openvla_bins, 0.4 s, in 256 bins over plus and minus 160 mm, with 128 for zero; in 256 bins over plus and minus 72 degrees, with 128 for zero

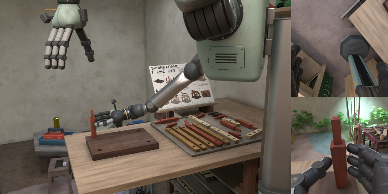R -254 132 1362, -93 25 -26, -32 -22 92, 25, tips 0 -22 145, 23 21 147, 0 21 147, -23 21 147. L -199 -104 747, 3 97 24, 44 -23 87, 126, tips 0 76 145, 23 -74 147, 0 -74 147, -23 -74 147. Base. Camera 559, -3 -97 -24

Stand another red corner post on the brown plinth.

138 122 130 128 128 128 68 128 125 128 128 131 128 128 131 128 128 131 128 128 128 128 128 128 128 255 128 128 128 128 128 128 128 128 128 128 128 128 128 128 128
